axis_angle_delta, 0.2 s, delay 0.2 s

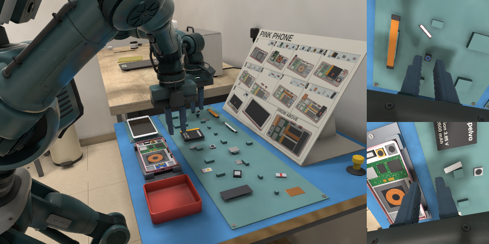R 390 -91 68, 0 0 -100, 100 -6 0, 22. L 517 101 40, 1 0 -100, -100 -2 -1, 18. Base. Camera 222 -735 376, 26 88 -40, 95 -31 -9

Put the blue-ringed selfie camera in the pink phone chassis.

right position: 6.9 -6.2 0.1; rotation: -0.16 -0.11 -0.98 2.3
left position: 0.0 0.0 0.0; rotation: -0.58 -0.81 -0.09 0.2
base: 0.0 0.0 0.0
